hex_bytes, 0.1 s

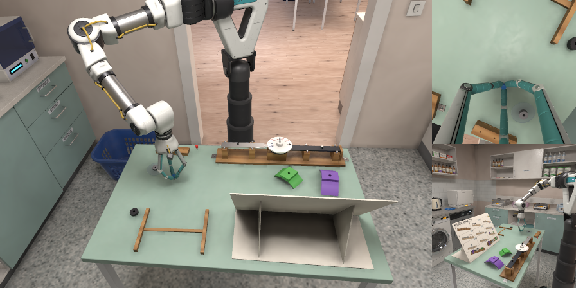R -224 838 821, 0 100 0, -98 0 21, 7, tips 0 -9 199, 7 5 199, -10 6 199. Base. Camera 877, -4 64 77, 100 7 0

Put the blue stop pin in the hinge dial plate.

7E06C37A87FF8016FCFFF800800800800800800800800800800800800
